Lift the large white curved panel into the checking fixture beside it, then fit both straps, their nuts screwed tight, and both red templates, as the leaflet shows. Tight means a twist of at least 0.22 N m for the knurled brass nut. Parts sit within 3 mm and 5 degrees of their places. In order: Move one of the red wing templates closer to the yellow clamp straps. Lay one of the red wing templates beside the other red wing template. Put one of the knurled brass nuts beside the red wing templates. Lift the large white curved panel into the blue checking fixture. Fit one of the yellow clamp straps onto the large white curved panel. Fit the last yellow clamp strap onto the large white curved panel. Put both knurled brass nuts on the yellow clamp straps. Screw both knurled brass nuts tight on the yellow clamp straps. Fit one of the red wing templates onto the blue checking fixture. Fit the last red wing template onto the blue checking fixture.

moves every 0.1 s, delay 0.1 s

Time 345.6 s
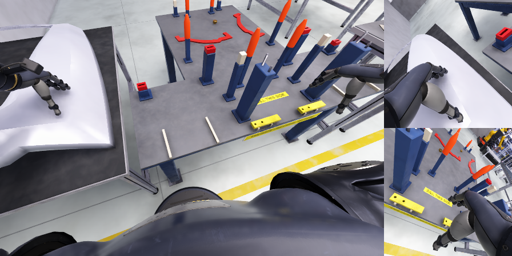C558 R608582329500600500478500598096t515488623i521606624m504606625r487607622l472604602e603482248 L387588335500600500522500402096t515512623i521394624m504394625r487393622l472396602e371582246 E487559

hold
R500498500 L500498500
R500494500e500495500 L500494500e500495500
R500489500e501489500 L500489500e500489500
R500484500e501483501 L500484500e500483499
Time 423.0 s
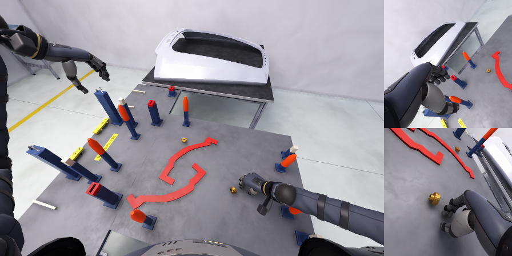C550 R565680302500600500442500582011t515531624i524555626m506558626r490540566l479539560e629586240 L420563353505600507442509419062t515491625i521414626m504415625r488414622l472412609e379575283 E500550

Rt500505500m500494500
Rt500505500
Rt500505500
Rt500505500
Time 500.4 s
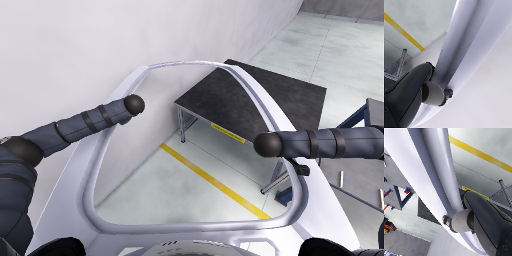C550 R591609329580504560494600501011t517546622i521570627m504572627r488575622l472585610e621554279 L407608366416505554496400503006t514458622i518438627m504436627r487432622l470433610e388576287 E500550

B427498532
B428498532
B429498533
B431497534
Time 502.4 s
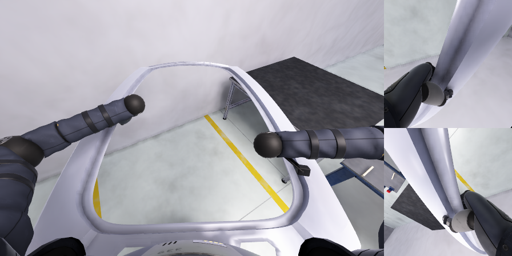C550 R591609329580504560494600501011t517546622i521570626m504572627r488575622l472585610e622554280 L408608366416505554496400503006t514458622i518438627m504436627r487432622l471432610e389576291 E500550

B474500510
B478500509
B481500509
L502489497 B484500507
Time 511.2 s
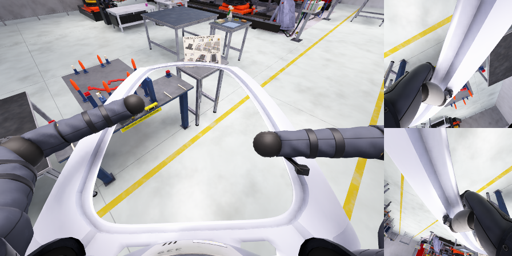C550 R591609329580504559494600501011t517546622i521570627m504572627r488575622l472585610e622554281 L408608366416505554496400503006t514458622i518438627m504436627r487432622l471432610e389576292 E500550

B563502523
B564502523
B565502524
B567502525
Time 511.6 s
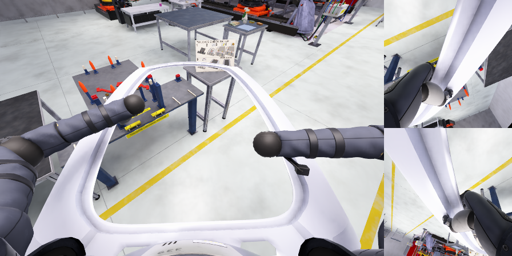C550 R591609328580504559494600501011t517546622i521570627m504572627r488575622l472585610e621554281 L408608366416505554496400503006t514458622i518438627m504436627r487432622l471432610e389576292 E500550

L501489496 B569503526
B569503526
B570502524
B571502524
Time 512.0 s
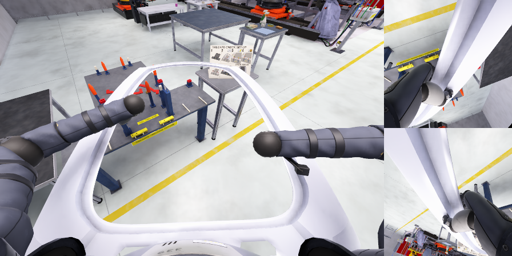C550 R591609329580504559494600501011t517546622i521570627m504572627r488575622l472585610e622554281 L407608366416505554496400503006t514458622i518438627m504436627r487432622l471432610e390576292 E500550

B571502527
R498491497504499500500 B572502528
B572502527
R497490497503500500500 B572502528
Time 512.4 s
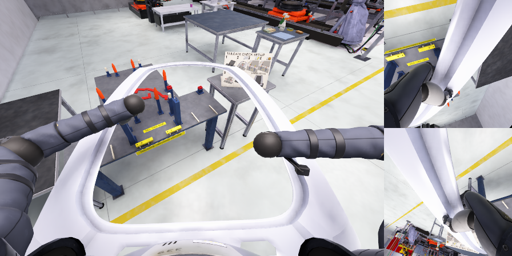C550 R591609328580504560494600502011t517546622i521570627m504572627r488575622l472585610e621554281 L407608366416505554496400503006t514458622i518438627m504436627r487432622l471432610e389576292 E500550

B572503528
B573503528
B572502526
B572502525
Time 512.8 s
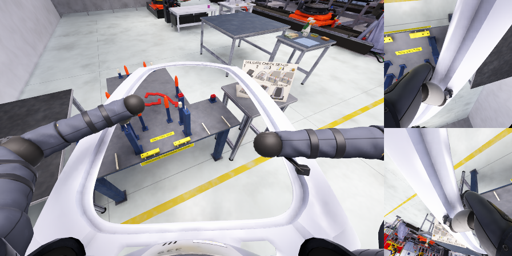C550 R591609329580504560494600501011t517546622i521570627m504572627r488575622l472585610e622553281 L407608366416505554496400503006t514458622i518438627m504436627r487432622l471432610e390576292 E500550

B571502526
B570502526
B569502525
B569502525
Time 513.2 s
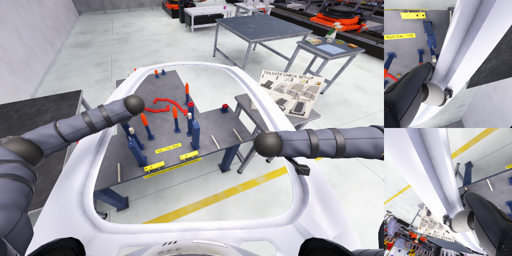C550 R591609329580504560494600501011t517546622i521570627m504572627r488575622l472585610e622553281 L407608366416505554496400503006t514458622i518438627m504436627r487432622l471432610e389576292 E500550

B568502524
B566502524
B565501523
B563501522
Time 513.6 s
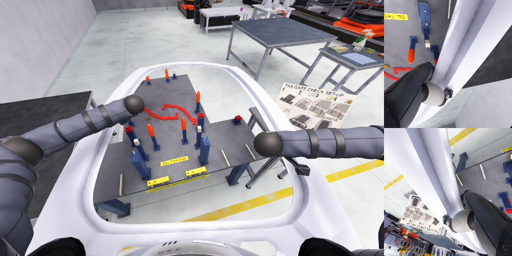C550 R591609329580504560494600501011t517546622i521570627m504572627r488575622l472585610e622553280 L407608366416505554496400503006t514458622i518438627m504436627r487432622l471432610e389576292 E500550

B561501522
B560501523
R497490495 B558501522
B556501521
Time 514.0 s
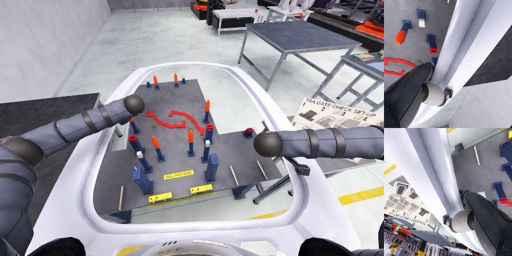C550 R591609329580504560494600501011t517546622i521570627m504572627r488575622l472585610e622553281 L407608366416505554496400503006t514458622i518438627m504436627r487432622l471432610e389576292 E500550

B554501520
B552501520
B549501519
L503488495 B547501517
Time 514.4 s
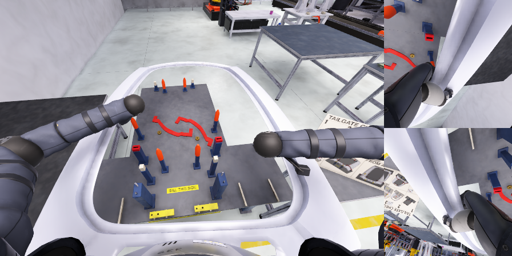C550 R591609328580504560494600501011t517546622i521570627m504572627r488575622l472585610e622553280 L407608366416505554496400503006t514458622i518438627m504436627r487432622l471432610e389576292 E500550

B545501516
B542501516
B539500514
R498490495 L502488495 B536500513
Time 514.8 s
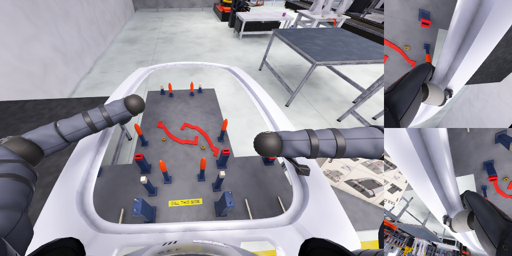C550 R591609328580504560494600501011t517546622i521570627m504572627r488575622l472585610e622553280 L408608366416505554496400503006t514458622i518438627m504436627r487432622l471432610e390576292 E500550

B533500513
B530500513
B528500511
B525500510
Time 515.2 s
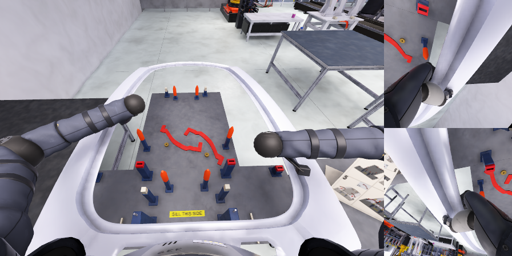C550 R591609328580504560494600501011t517546622i521570627m504572627r488575622l472585610e622553280 L408608366416505554496400503006t514458622i518438627m504436627r487432622l471432610e390576292 E500550

B522500509
R498491496 B518500508
B515500507
B512500505
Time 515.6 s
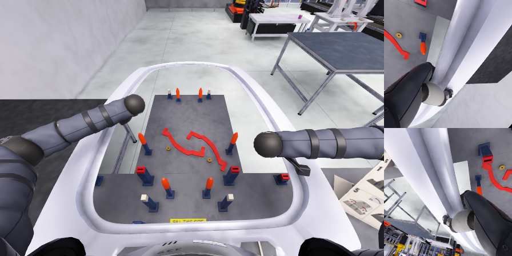C550 R591609328580504560494600501011t517546622i521570627m504572627r488575622l472585610e622553280 L408608366416506554496400503006t514458622i518438627m504436627r487432622l471432610e390576292 E500550

B509500504
B505500503
hold
hold
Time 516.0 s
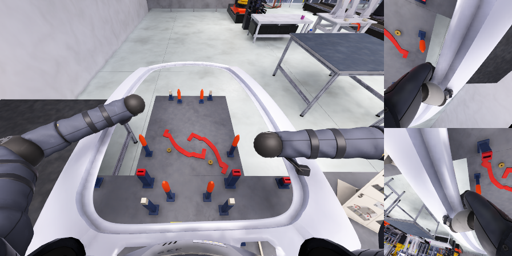C550 R591609328580504560494600501011t517546622i521570627m504572627r488575622l472585610e622554280 L408608366416506554496400503006t514458622i518438627m504436627r487432622l471432610e390576292 E500550

hold
R497490503 L501488503 B500500500
R496491512 L500489512
R495491521 L499490521
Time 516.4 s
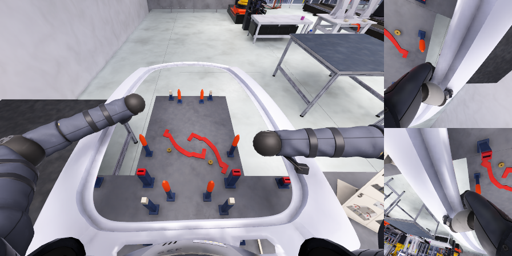C550 R591609332580504560494600502011t517546622i521570627m504572627r488575622l472585610e621554283 L407608369416505554496400503006t514458622i518438627m504436627r487432622l471432610e391576294 E500550

R495491527 L499490526503500499500
R494489531 L498489531
R493489531502500500500 L498488532
R493487532 L498487533503501499500
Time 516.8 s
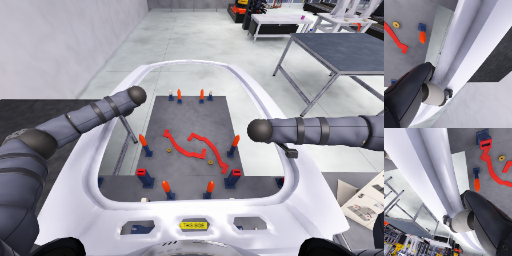C550 R589609344580505559494600500011t517546622i521570627m504572627r488575622l472585610e617553287 L406609383416506554496400504006t514458622i518438627m504436627r487432622l471432610e398575299 E500550

R493485532503501499500e484494517 L498486534
R493480529502501499500e482493517 L499482533502501499500
R493474525501501499500e485490514 L499479530501501498500
R494468519501501499500e489488510 L500475526501502498500
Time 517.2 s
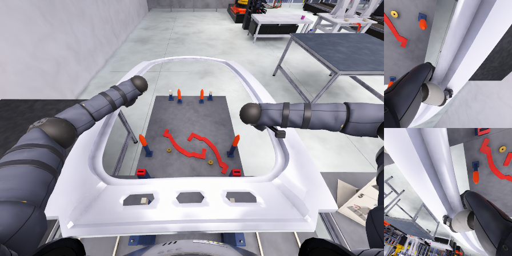C550 R588606358581505558495600498011t517546622i521571627m504572627r488575622l472585610e610551293 L404608398417508555495400507006t514458622i518438627m504436627r487432622l471432610e410572306 E500550

R495466513500501499500e489488509 L501473521501502498500
R495466507500501499500e491487507 L502473515501502498500
R496468503501501499500e493487505 L502475509501502499500
R497476500 L503479503
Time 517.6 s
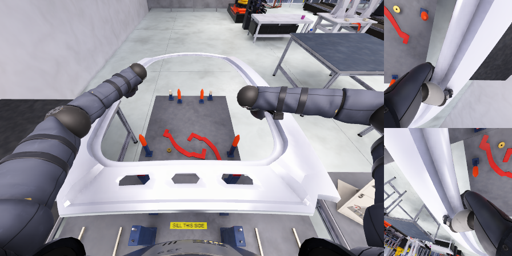C550 R586597364582506556496600494010t517546622i521571627m504572627r487575622l472585610e607547297 L404603408418512556493401511006t514458622i518438627m504436627r487432622l471432610e419567311 E500550

R497483497
hold
R498487495503500500500
hold
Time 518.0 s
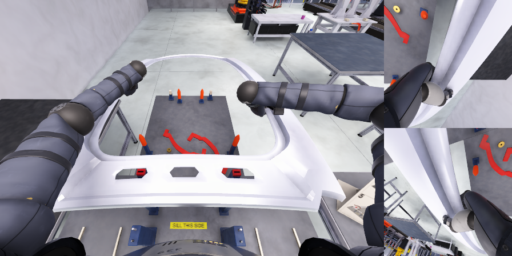C550 R586596365582507556496600494011t517546622i521571627m504573627r487575622l472585610e606546297 L404603409418512557493401511006t514458622i518438627m504436627r487432622l471432610e420567311 E500550

R498490494 L503487495
R498494494e499503500 L503492495e497503500
R498499495e499509500 L503498495e497509500
R497504496e499514500 L502502496e497514500
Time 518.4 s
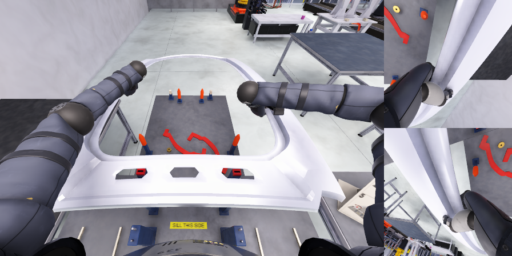C550 R586596365582507556496600494011t517546622i521571627m504573627r487575622l472585610e606546297 L404603409418512557493401511006t514458622i518438627m504436627r487432622l471432610e420566312 E500550

R497508496e499518500 L502505496e498517500
R498512495e499520501 L503510496e499519500
R498513495e499520501 L503512495e499520500
R498511495e499519501 L503509495e499519500
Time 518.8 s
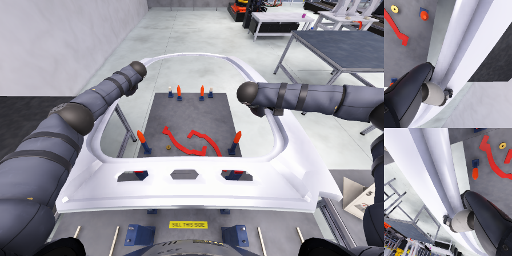C550 R586597365583507556496600494010t517546622i521571627m504572627r487575622l472585610e606547297 L404604409418512557493401511006t514458622i518438627m504436627r487432622l470432610e420567311 E500550

R498508495e499517501 L503506495e498516500
R498505495e500516500 L503503495e498515500
R498505495e500515500 L503503495e498515500
R498505495e499514500 L503503496e498515500
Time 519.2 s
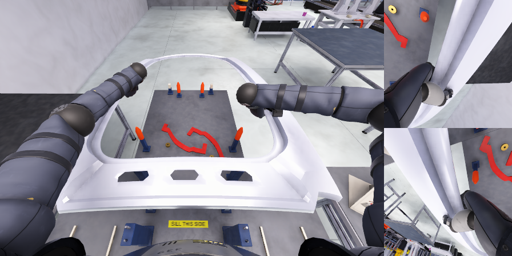C550 R586598365582507556496600494010t517546622i521571627m504573627r487575622l472585610e606547297 L404605409418512557493401511006t514458622i518438627m504436627r487432622l471432610e420567311 E500550

R498507496e499517500 L503505496e498517500
R498509496e499519500 L503506496e498518500
R498510496e499519500 L503507496e498519500
R498510495e499519500 L503508496e498519500
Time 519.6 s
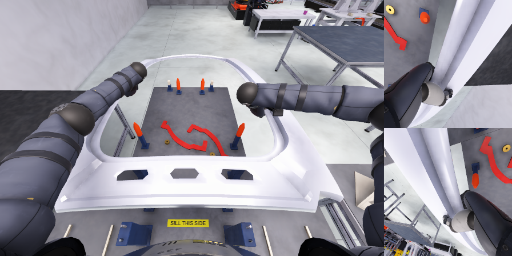C550 R586598365582507556496600494010t517546622i521571627m504573627r487575622l472585610e606547297 L404604409418512557493401511006t514458622i518438627m504436627r487432622l471432610e420567311 E500550

R497509496e499519500 L502507496e498519500
R497509496e499519500 L502506496e497519500
R498508496e500519500 L503506496e497518500
R498510495e500520500 L503508496e498519500
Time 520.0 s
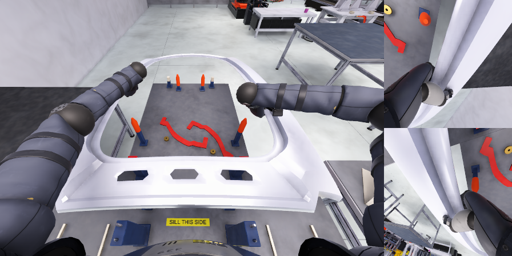C550 R586597365582507556496600494010t517547621i521571627m504573627r487575622l472585610e606547297 L404604409418512557493401511006t514458622i518438627m504436627r487432622l471432610e420567312 E500550

R498510496e500519500 L503508496e498519500
R498509496e499518500 L503506496e498518500
R498508496e499518500 L503506496e498518500
R498508496e500518500 L503506496e498518500
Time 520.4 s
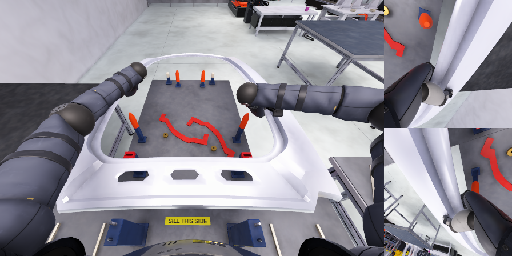C550 R586598365582507556496600494010t517547622i521571627m504573627r487575622l472585610e606547297 L404604409418512557493401511006t514458622i518438627m504436627r487432622l471432610e420567312 E500550

R498508496e500518500 L503506496e498518500
R498507496e500517500 L503505496e497517500
R498504496e500516500 L503502497e497516500
R498499496e500512500 L503497497e497512500
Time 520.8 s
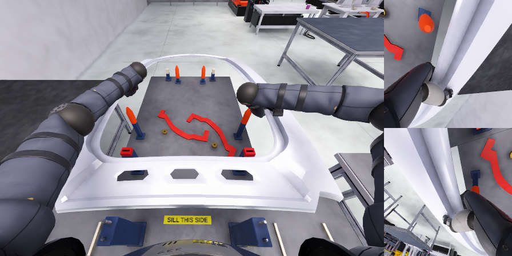C550 R586597365582507556496600494010t517547622i521571627m504573627r487575622l472585610e606547297 L404604408418512557493401511006t514458622i518438627m504436627r487432622l471432610e420567312 E500550

R498494496e499507500 L503491497e498507499
Re499501501 Le499501500
hold
hold
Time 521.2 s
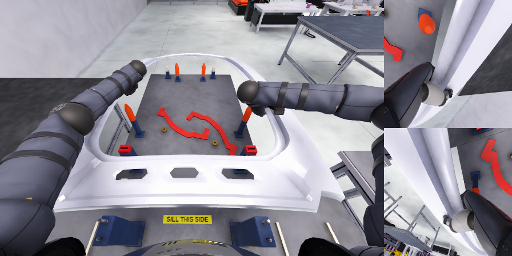C550 R586596365583507556496600494010t517546622i521571627m504573627r487575622l472585610e606546297 L404602409418512557493401511006t514458622i518438627m504436627r487432622l471432610e420567312 E500550

R497488497
hold
R498489497 L502487496
R498493496 L503490496
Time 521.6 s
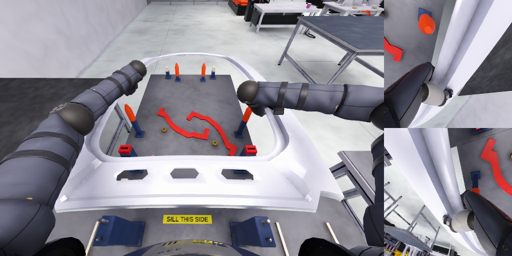C550 R586596365582507556496600494010t517547621i521571627m504573627r487575622l472585610e606547297 L404603409418512557493401511006t514458622i518438627m504436627r487432622l471432610e420567312 E500550

R498497495503500500500 L504493496
R499501495502500501500 L504496497503500500500
R499502496 L504498497502501500500
R499501497 L504497497
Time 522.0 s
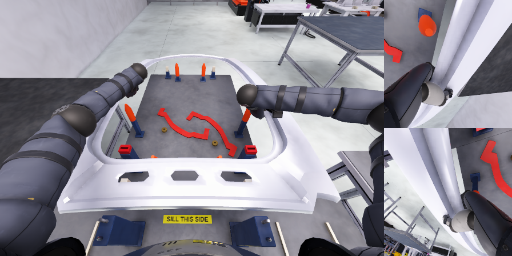C550 R587601364582508556495600493010t517547621i521571627m504573627r487575622l472585610e606549297 L405607409419512557494401512006t514458622i518438627m504436627r487432622l471432610e421569312 E500550

R498499497503500500500 L503495497503500500500
R497498496 L503495497
R498498496 L503496497
R498498497 L503496497
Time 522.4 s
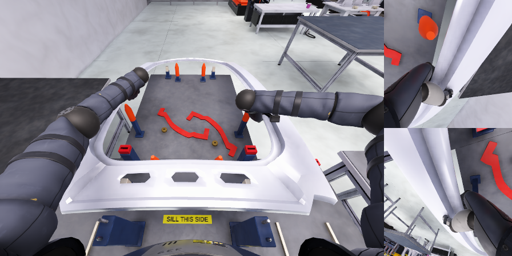C550 R587606364582508556495600493010t517547621i521571627m504573627r487575622l472585610e606551298 L405611409418512557494401512006t514458622i518438627m504436627r487432622l471432610e423570312 E500550

R498498497 L503496497
R497498496 L503496497
R497497496 L503496497
R498497497 L503495497
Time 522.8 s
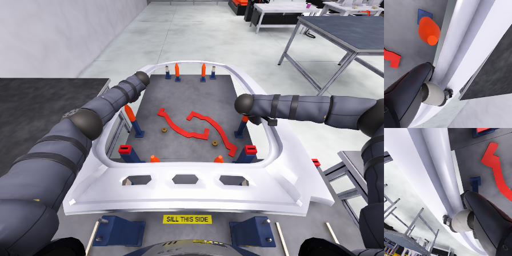C550 R587610364582508556495600493010t517547621i521571627m504573627r487575622l472585610e605553298 L405615408418512557494401512006t514458622i518438627m504436627r487432622l471432610e424572312 E500550

R498497497 L503495497
R498497497 L503494498
R498495498 L503493498
R498494499 L503492498
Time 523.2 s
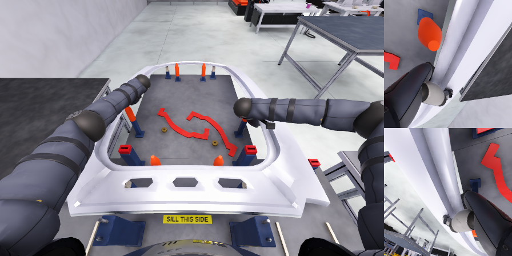C550 R587613364583508556495600493010t517547621i521571627m504573627r487575622l472585610e605555298 L405618408418512557494401512006t514458622i518438627m504436627r487432622l471432610e426573311 E500550

R497494499 L502493498
R497494499 L502493499
R498495499 L503494499
R498496499 L503497500
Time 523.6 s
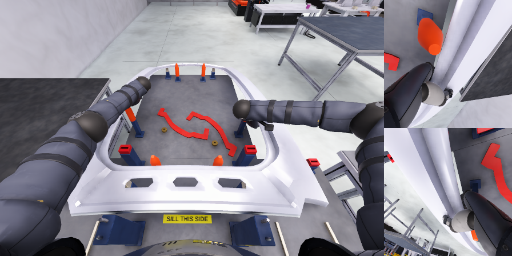C550 R587615365582508556495600493010t517546622i521570627m504572627r488575622l472585610e604556299 L404620409418511557494401511006t514458622i518438627m504436627r487432622l471432610e427574312 E500550

R498497500 L503498500
R498497500 L503498500
hold
Rt503529482m500485494r500495499
hold
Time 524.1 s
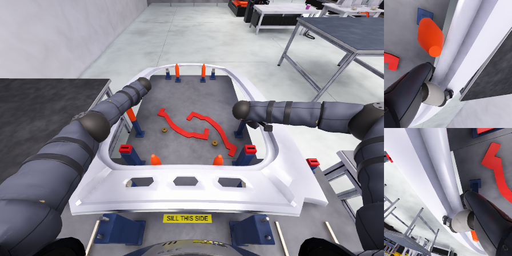C550 R587616366583507556495600494010t517545622i521569626m504571627r487574622l472585610e604557300 L405620410418511557494401511006t514459623i518440626m504437626r488434622l471433610e428574313 E500550

R498499500t502520490i500483495m500490497r500497499 L502500500t504478490i502517494m500508497r500504499l501503499
R498498500t500505498i500496499m501498500r500499500 Lt501494498i501504499m500502499r500501500l500501500
R496497499t500499500i500502500m500501500r500501500l500501500e498495502 L504498499t500501500i499499500m500499500r500499500l500499500
R490497497t500498500i499503500m500503500r500503500 L511498498t500502500i499497500m500497500r500497500l500497500
R483497493t500497500i499503500m500503500r500504500l501501500 L518498496t500503500i499497500m500497500r500496500l500496500
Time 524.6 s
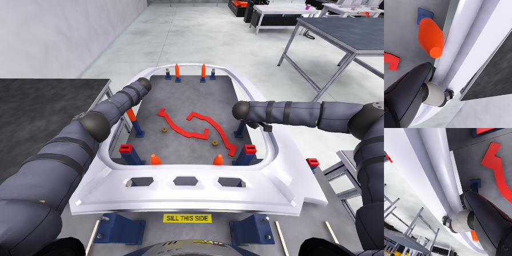C550 R586615366583507556496600495015t517543623i521572627m504573627r487575622l472585610e603556301 L405620410418510557494401510011t514462623i518438627m504436627r487432623l471432610e428575313 E500550

R478497490t500493500i500503499m500503499r500506500l501502500 L524497493t500504499i499495499m500496499r500495499l500495500
R475497488t499478501i500508499m500510498r500512500l500510497 L527497492t500514500i500488498m500490498r500489499l501489499e502499501
R472496486t499470502i500517498m500517498r500518500l500516494 L531496492t500524500i502483497m500481497r500484499l500483499
R471492486t499475501i500512499m500511499r500514500l499514493 L531492491t500524501i503481498m500483499r500485500l500484499
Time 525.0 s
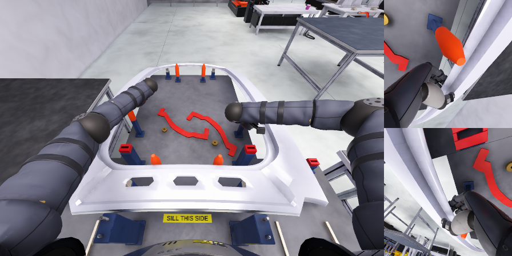C550 R576614362582507556495600495037t516528624i521579626m504581626r487585622l472592608e598557305 L416619407419510557494401509030t514472624i518428626m504427626r487423622l472423610e429575314 E500550

R476480490t499486500i500503499m500502499r500505500l500507496 L525481493i502489500m500491500l501492500
R484467493i500497500m500496500r500497500l500502499 L516468495i501497501r500498500
R489457495r500494500l500499500e496470503 L511457496t501501500m500501500r500502500e497492502
R492451496t500499500r500493500l500498501e494454502 L508451497e495479504
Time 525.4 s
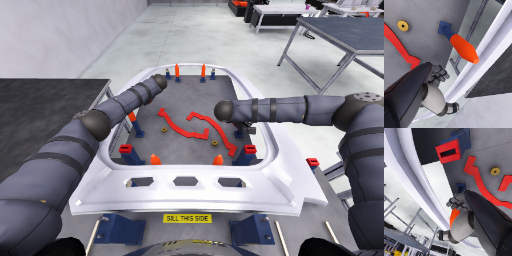C550 R567604357582507556495600495063t515509624i521586625m504587625r487592622l473600605e595550307 L426609404419511557494401509064t514492624i520413625m504414625r487412622l472411609e428572314 E500550

R493449497l500497502e492446499 L507449498e496471506
R493456497l499497501e492450496 L506455498
R496475498l500496502e494472497 L504476498
Rl500496502
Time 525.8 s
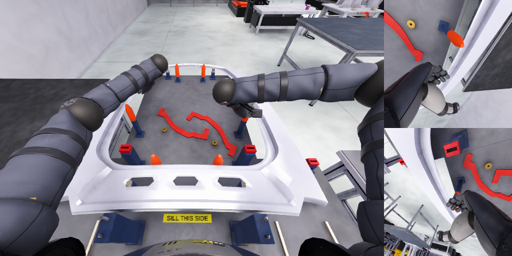C550 R564585357582506557495600496063t515508624i521586625m504586625r487587622l472595607e592531306 L429589404419511557493401509063t515492624i520414625m504414625r487414622l473412609e427563316 E500550

R501500501l500495502
Rl500495501 L501500501
Rl500499500
hold
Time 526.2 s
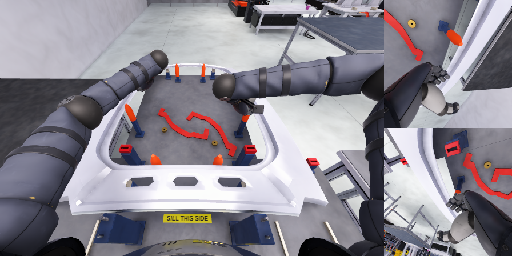C550 R564584356582507556495600495063t515508624i521586625m504586625r487587622l473587610e591531306 L429589403419511557494401509063t515492624i520414625m504414625r487414622l473412609e427563316 E500550

Rl499503499 L500499499
R500499500 L500499499
hold
L500499500
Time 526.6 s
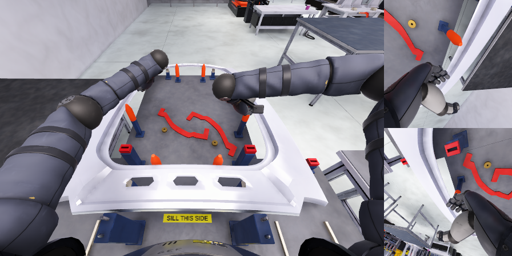C550 R564584356582507556495600495063t515508624i521586625m504586625r487587622l473586610e592531306 L429589403419511557494401509063t515492624i520414625m504414625r487414622l473412609e427563316 E500550

hold
Ri500499500r500499500l500501499 Li501501500m500501500r500501500l500501500
R505497497501501508500l500499500 L496497492501499493500
R514494494504502519500t500501500m500499500l499504499 L488492480504497481500t500499500l500499500
R521490491506503526500r500499500l499504499 L482488471506496474500i500501500r500501500l500500499
